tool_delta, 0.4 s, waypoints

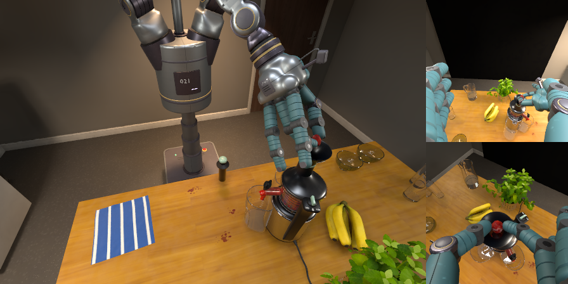R 276 352 420, 53 69 -48, -67 0 -74, 23, tips 0 -26 232, 37 141 225, 0 25 234, -37 134 228. L 409 -14 729, 23 24 -94, -97 -5 -25, 202, tips 0 120 232, 37 -117 234, 0 -117 234, -37 -117 234. Camera 804, 0 67 74, 100 1 0

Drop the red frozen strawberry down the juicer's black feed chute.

R498501500500500500485t500503499i500509494m500496498r500507496 L500500500500500500500
